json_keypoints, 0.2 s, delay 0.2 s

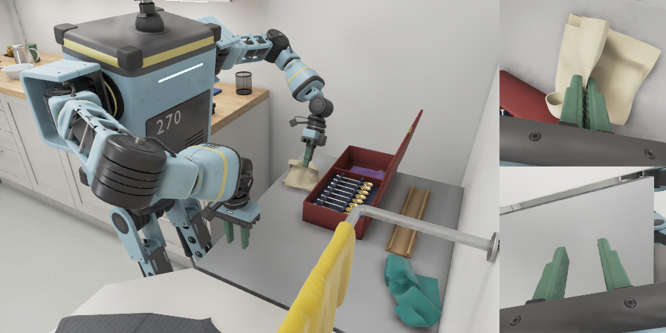R 327 -109 101, 1 0 -100, -100 0 -1, 34. L 302 387 68, -1 -49 -87, 0 87 -49, 4. Base. Camera 747 -718 750, -45 73 -50, 86 51 -2
{"right": {"points": [325.8, -108.5, 220.7, 353.8, -108.7, 101.0, 299.8, -108.7, 100.5]}, "left": {"points": [303.2, 445.2, 173.1, 301.6, 397.2, 62.5, 301.7, 376.5, 74.0]}, "base": [0.0, 0.0, 0.000]}

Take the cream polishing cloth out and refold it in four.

{"left": {"points": [302.8, 449.9, 167.9, 301.4, 398.4, 59.1, 301.4, 381.1, 69.1]}, "base": [-0.1, 0.0, 0.000]}
